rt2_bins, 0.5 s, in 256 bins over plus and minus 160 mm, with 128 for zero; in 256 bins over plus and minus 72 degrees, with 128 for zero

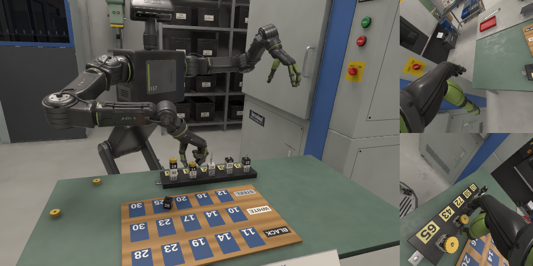R 432 -124 81, 0 0 -100, 25 97 0, 35, tips 15 22 124, 24 71 125, 6 72 125, -10 40 66, -22 39 59. L 501 329 336, 0 0 -100, -100 0 0, 96, tips 15 12 123, 21 -106 124, 4 -106 125, -13 -107 122, -28 -104 102. Base. Camera 994 -674 480, -65 68 -34, 71 70 3

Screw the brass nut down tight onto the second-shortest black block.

0 128 129 129 128 128 136 241 128 137 128 128 119 128 128 118 128 128 128 128 128 128 128 128 128 128 128 128 128 0 128 128 128 128 128 128 128 128 128 128 128 128 128 128 128 128 128 128
